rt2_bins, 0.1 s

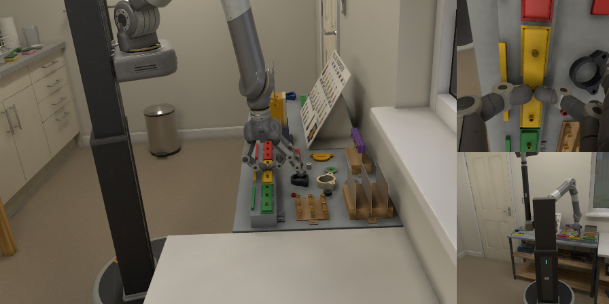R 374 -348 824, 6 2 -100, 96 -28 5, 1, tips 0 -13 157, 30 99 175, 0 12 160, -30 99 175. Base. Camera 51 -1629 1457, 15 91 -39, 98 -20 -10

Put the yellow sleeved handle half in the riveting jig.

0 128 128 128 128 128 128 255 128 112 139 128 128 128 128 154 147 128 128 128 128 128 128
